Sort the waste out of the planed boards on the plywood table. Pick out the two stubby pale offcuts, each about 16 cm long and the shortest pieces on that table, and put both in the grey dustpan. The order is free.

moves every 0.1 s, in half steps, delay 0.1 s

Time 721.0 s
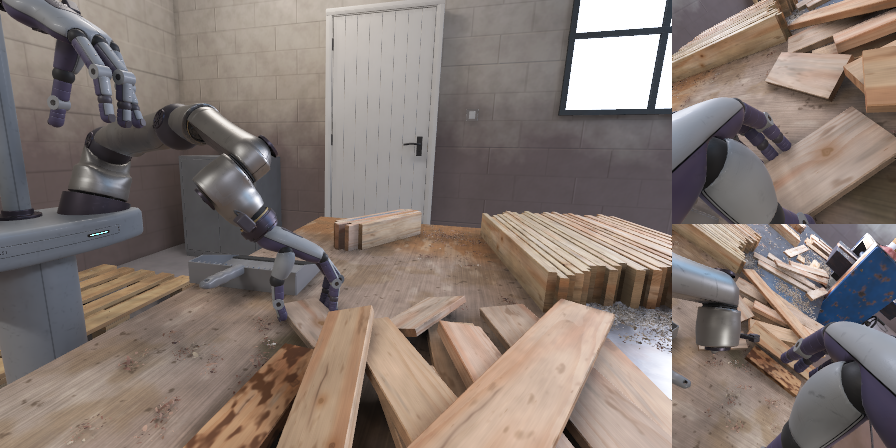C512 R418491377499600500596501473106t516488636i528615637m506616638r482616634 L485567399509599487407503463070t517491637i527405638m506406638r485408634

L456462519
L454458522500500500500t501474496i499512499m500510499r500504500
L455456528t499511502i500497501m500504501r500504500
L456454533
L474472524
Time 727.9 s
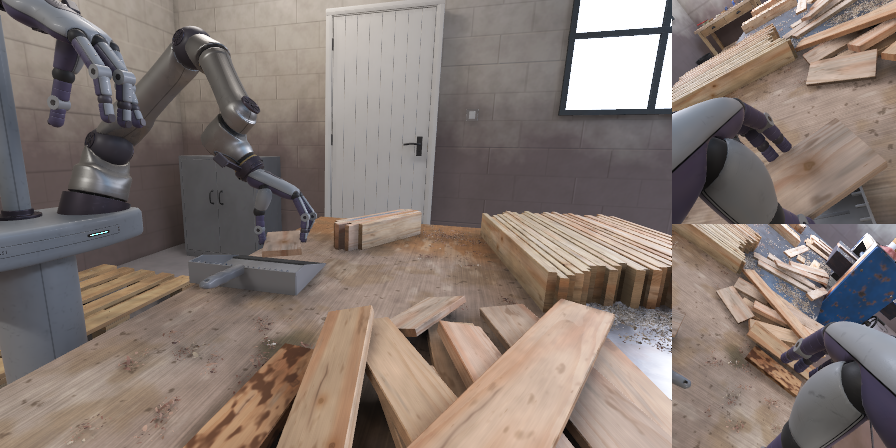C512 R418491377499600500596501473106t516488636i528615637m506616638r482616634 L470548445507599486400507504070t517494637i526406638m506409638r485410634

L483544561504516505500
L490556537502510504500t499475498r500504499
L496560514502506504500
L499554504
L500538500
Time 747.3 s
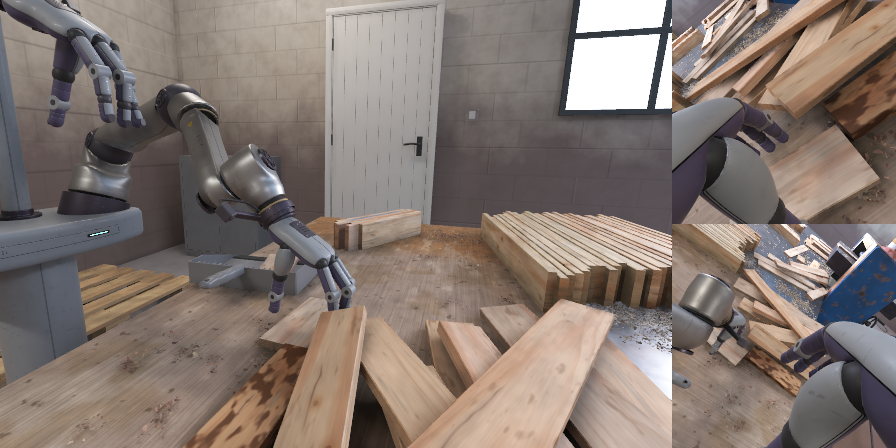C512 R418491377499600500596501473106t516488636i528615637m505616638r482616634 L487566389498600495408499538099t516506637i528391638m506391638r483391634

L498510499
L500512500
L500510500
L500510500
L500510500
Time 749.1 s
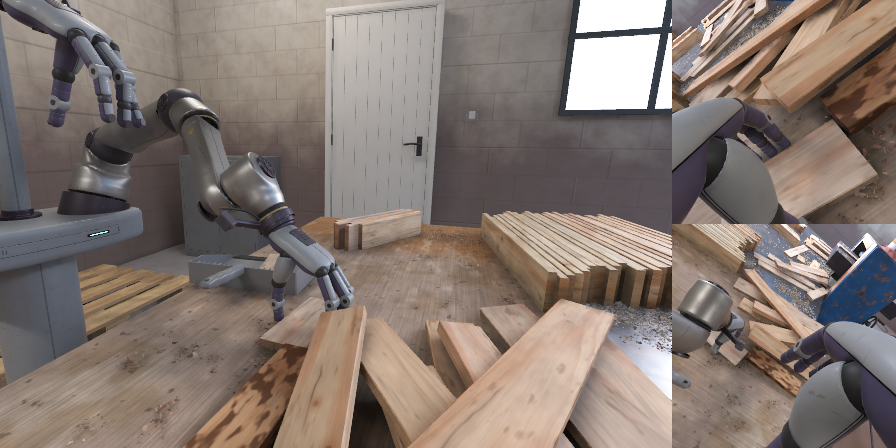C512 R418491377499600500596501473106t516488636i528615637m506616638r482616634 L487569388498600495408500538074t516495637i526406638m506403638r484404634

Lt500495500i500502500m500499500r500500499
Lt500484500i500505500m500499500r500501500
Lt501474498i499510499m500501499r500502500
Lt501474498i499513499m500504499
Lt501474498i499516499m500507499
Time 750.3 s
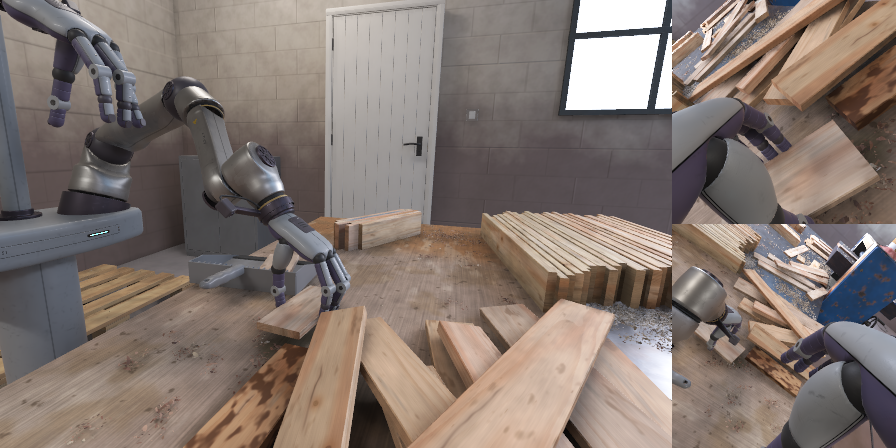C512 R418491377499600500596501473106t516488636i528615637m506616638r482616634 L486562394498600496409500541070t517493637i526407638m505406638r484406634

L474450545500500500500
L470450552499496497500
L466452562499492497500
L461466570501490498500
L454482580502486497500
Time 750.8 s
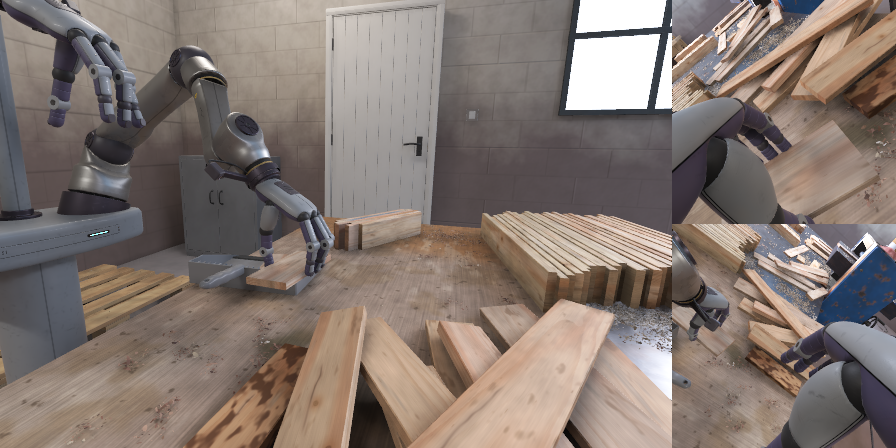C512 R418491377499600500596501473106t516488636i528615637m506616638r482616634 L478548408501600495407503537070t517493637i526407638m505406638r484406634

L450494589503484495500
L447500594503482492500
L447504594501482491500
L446504596499482490500
L446504596498484489500
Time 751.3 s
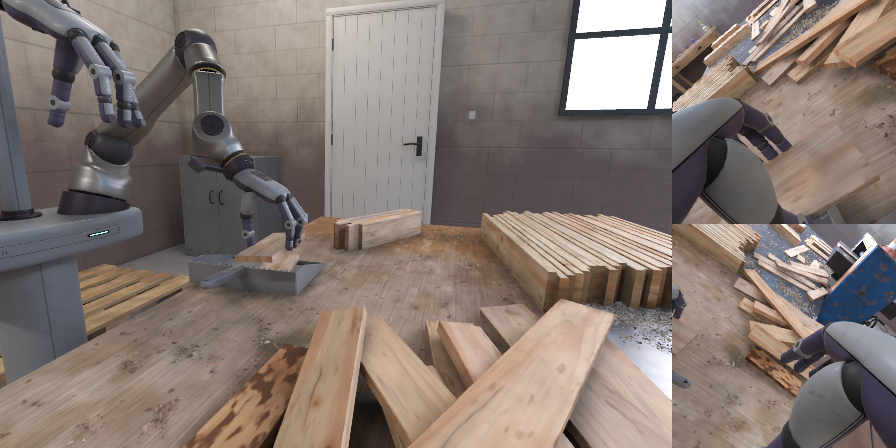C512 R418491377499600500596501473106t516488636i528615637m506616638r482616634 L465547433510599496403510523070t517493637i526407638m506406638r484406634

L447506594497484491500
L454518587498486492500
L459532576499488494500
L473548552499490497500
L486558529499494497500
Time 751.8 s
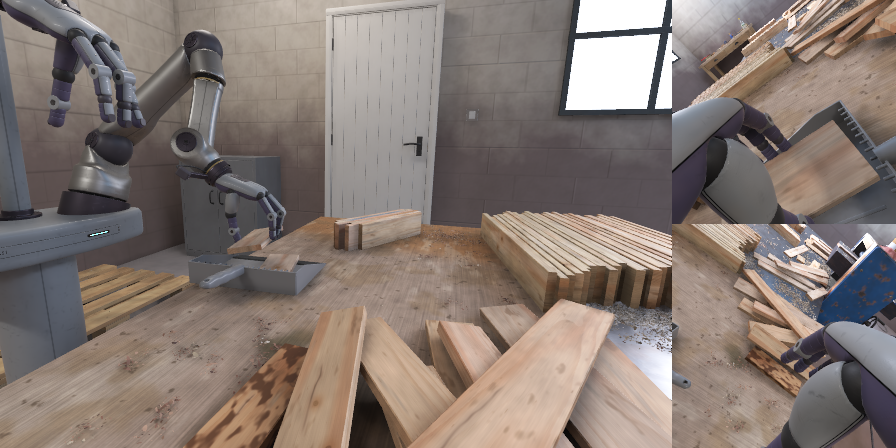C512 R418491377499600500596501473106t516488636i528615637m506616638r482616634 L453552455519598495402519510070t517493637i526407638m505406638r484406634

L495558511
L498548503
L500526500
hold
hold
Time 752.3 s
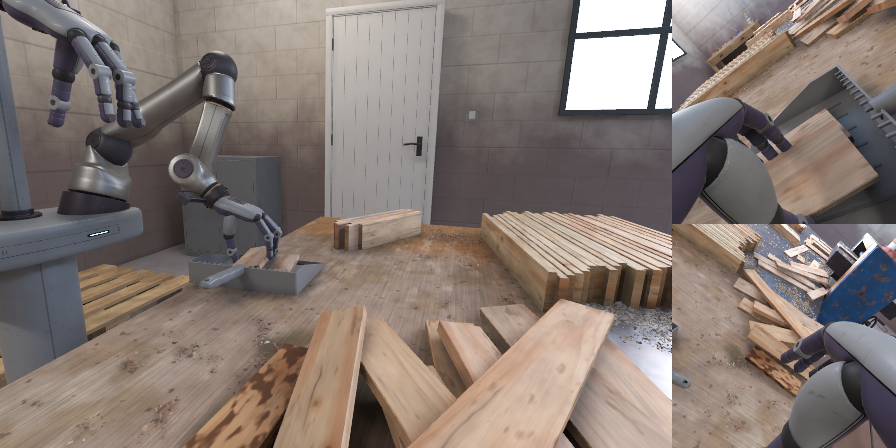C512 R418491377499600500596501473106t516488636i528615637m506616638r482616634 L451563457520598495402520508070t517493637i526407638m506406638r484406634

L500500500
L500504500
L500510500t500474497
L500512500
L500510500
L500508500
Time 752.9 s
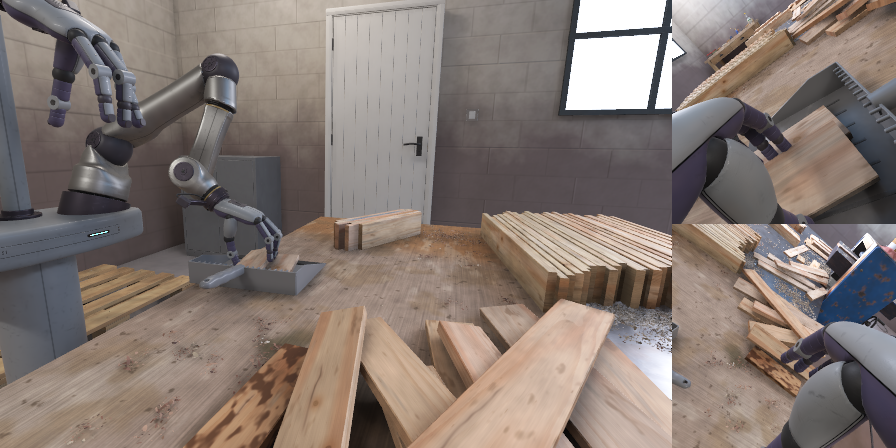C512 R418491377499600500596501473106t516488636i528615637m505616638r482616634 L451565457520598495402520508070t516493637i526407638m505406638r484406634

L500500500
hold
hold
hold
hold
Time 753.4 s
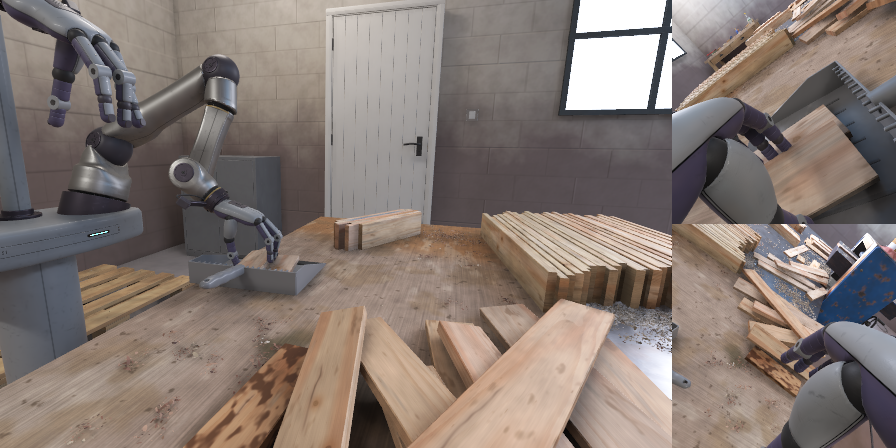C512 R418491377499600500596501473106t516488636i528615637m506616638r482616634 L451565457520598495402520508070t516493637i526407638m506406638r484406634

hold
Lt500477498i499514499m500506500
Lt500490500i500506500m500503500r500502500
Lt500501500i500499500m500500499r500499500
Lt500501500i500499500m500499500
Lt500501500i500498500m500498500r500498500
Lt500501500i500498500m500497500r500497500
Lt500503500i500496500m500496500r500496500
Lt500507500i501492500m500492500r499492500
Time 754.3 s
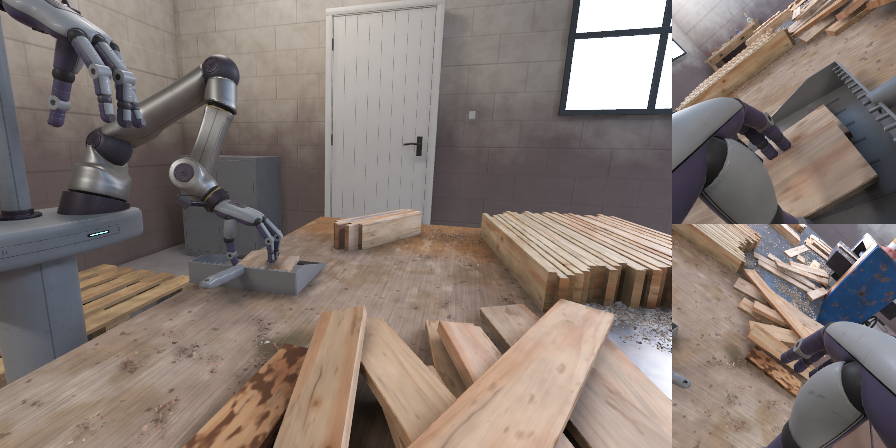C512 R418491377499600500596501473106t516488636i528615637m506616638r482616634 L451565457520598495402520508077t516496637i527403638m506402638r484402634

Lt500506500
hold
hold
L500486500
L500464500t501501500
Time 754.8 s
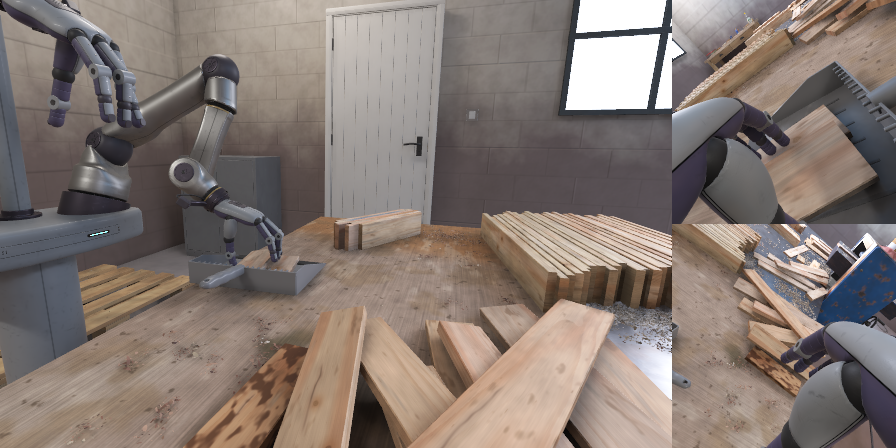C512 R418491377499600500596501473106t516488636i528615637m506616638r482616634 L451564457519598495402520508089t516502637i527397638m505396638r483396634

L501438503501502503500t501500500
L503422507499502504500i500499500m500499500r500498500
L506412513499502504500t500506500i501493500m500493500r499493500
L508410520498502503500t500511499i501492500m500488500r499488500
L510410528497500501500t500509499m500490500r499491500
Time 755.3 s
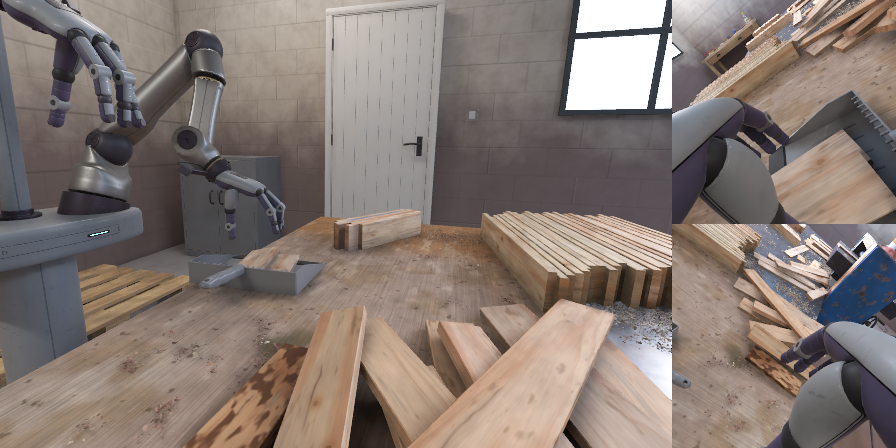C512 R418491377499600500596501473106t516488636i528615637m506616638r482616634 L453543460517598494402517510102t517508637i528390638m506389638r483389634

L512418532497498498500i501495499
L512430529
L509450523499500497500
L506472513
L503490507
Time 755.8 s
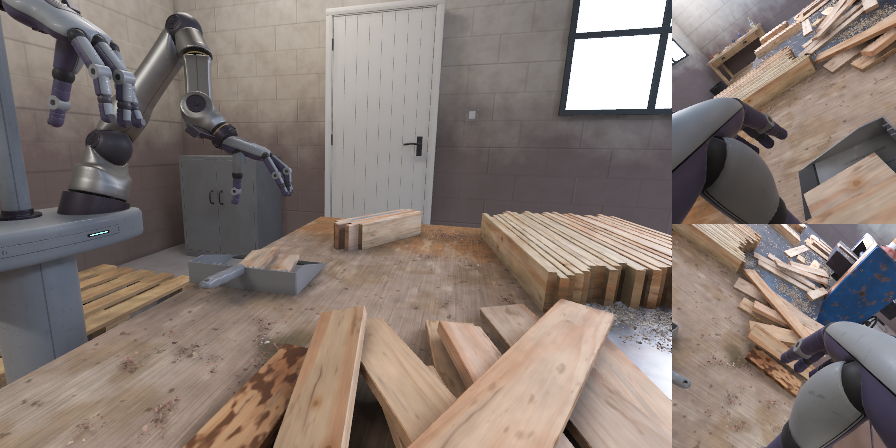C512 R418491377499600500596501473106t516488636i528615637m506616638r482616634 L455527467518598493402519509106t517512636i528385637m505384638r482385634

hold
hold
hold
hold
hold
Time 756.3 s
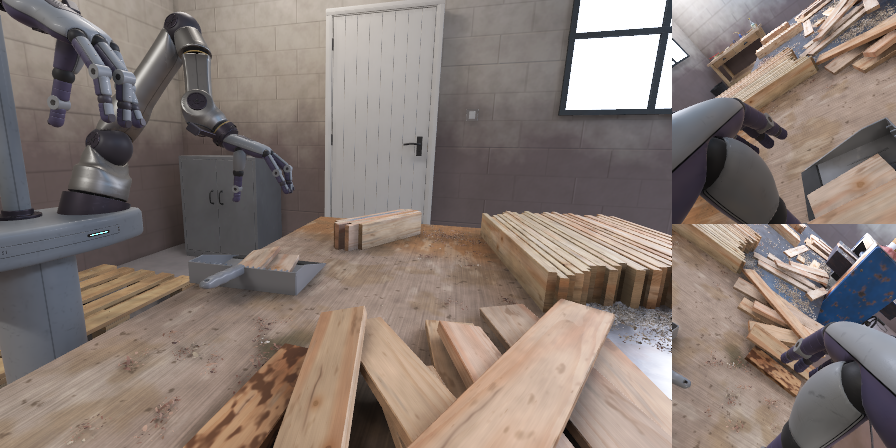C512 R418491377499600500596501473106t516488636i528615637m506616638r482616634 L455527467518598493402519509106t517512636i528385637m506384638r482385634

hold
hold
hold
hold
hold
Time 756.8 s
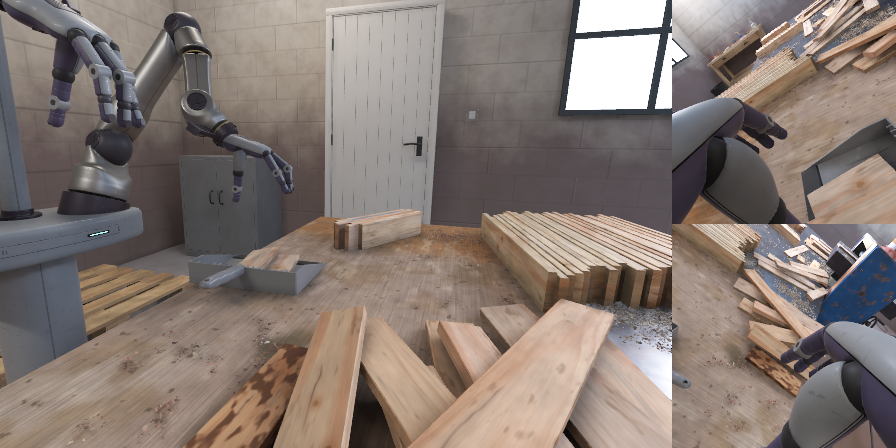C512 R418491377499600500596501473106t516488636i528615637m506616638r482616634 L455527467518598493402519509106t517512636i528385637m505384638r482385634

done
